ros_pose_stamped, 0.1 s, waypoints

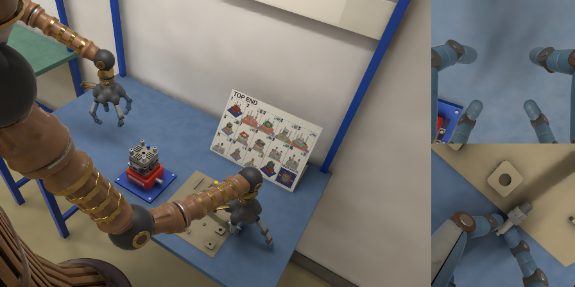R 639 -321 15, 0 0 -100, 94 33 0, 8, tips 0 -13 179, 135 0 166, 0 14 179, -136 0 165. L 499 396 115, 0 0 -100, -1 100 0, 101, tips 0 60 179, 61 0 179, 0 -60 179, -60 0 179. Base. Camera 73 -745 1108, 49 52 -69, 78 -62 9
right_pose: {position: {x: 0.6395, y: -0.3208, z: 0.0152}, orientation: {x: 0.577, y: 0.817, z: 0.001, w: 0.001}}
right_gripper: {position: 0.0078}
right_thumb: {thumb_x: 0.0000, thumb_y: -0.0134, thumb_z: 0.1790}
right_index: {index_x: 0.1346, index_y: -0.0002, index_z: 0.1663}
right_middle: {middle_x: 0.0000, middle_y: 0.0139, middle_z: 0.1787}
right_ring: {ring_x: -0.1361, ring_y: -0.0002, ring_z: 0.1654}
left_pose: {position: {x: 0.4993, y: 0.3962, z: 0.1150}, orientation: {x: 0.005, y: -1.000, z: 0.000, w: 0.002}}
left_gripper: {position: 0.1010}
left_thumb: {thumb_x: 0.0000, thumb_y: 0.0603, thumb_z: 0.1786}
left_index: {index_x: 0.0606, index_y: 0.0005, index_z: 0.1790}
left_middle: {middle_x: -0.0002, middle_y: -0.0603, middle_z: 0.1786}
left_ring: {ring_x: -0.0604, ring_y: 0.0004, ring_z: 0.1788}
base: {forward: 0.0000, left: 0.0000, turn_left: 0.000}

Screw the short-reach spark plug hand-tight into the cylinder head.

right_pose: {position: {x: 0.6394, y: -0.3216, z: 0.0218}, orientation: {x: 0.577, y: 0.817, z: -0.001, w: -0.001}}
right_gripper: {position: 0.0000}
right_thumb: {thumb_x: 0.0000, thumb_y: -0.0117, thumb_z: 0.1783}
right_index: {index_x: 0.1345, index_y: -0.0002, index_z: 0.1661}
right_middle: {middle_x: 0.0000, middle_y: 0.0106, middle_z: 0.1770}
right_ring: {ring_x: -0.1345, ring_y: -0.0002, ring_z: 0.1666}
left_pose: {position: {x: 0.4991, y: 0.3962, z: 0.1148}, orientation: {x: 0.003, y: -1.000, z: -0.002, w: 0.000}}
left_gripper: {position: 0.1008}
left_thumb: {thumb_x: 0.0000, thumb_y: 0.0604, thumb_z: 0.1786}
left_index: {index_x: 0.0615, index_y: 0.0005, index_z: 0.1790}
left_middle: {middle_x: -0.0002, middle_y: -0.0600, middle_z: 0.1786}
left_ring: {ring_x: -0.0605, ring_y: 0.0004, ring_z: 0.1787}
base: {forward: 0.0001, left: 0.0000, turn_left: 0.000}
